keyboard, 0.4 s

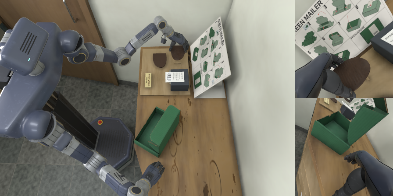R -68 1113 131, 3 100 4, 54 -5 84, 96, tips 15 -13 123, 21 106 124, 4 107 125, -13 107 121, -28 103 103. L 117 1056 888, -1 100 0, -99 -1 12, 86, tips 15 2 126, 20 -99 126, 4 -99 126, -13 -97 122, -28 -97 106. Base. Camera 2022, -7 89 46, 100 8 0

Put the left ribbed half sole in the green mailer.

R> x1 L> r6 x15
